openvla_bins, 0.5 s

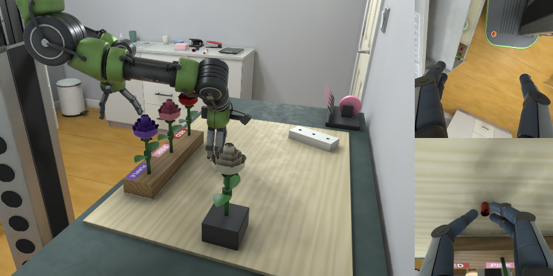R 30 43 902, 0 91 42, -28 40 -87, 20, tips 0 -19 146, 12 18 147, -12 17 147. L -327 -94 1248, 15 90 42, -99 13 7, 126, tips 0 75 145, 12 -74 147, -12 -74 147. Base. Camera 1308, 0 -91 -42

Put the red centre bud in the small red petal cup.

128 128 128 128 128 128 0 128 130 128 128 123 128 128 125 128 128 128 128 128 128 128 255 128 128 128 128 128 128 128 128 128 128 128 128
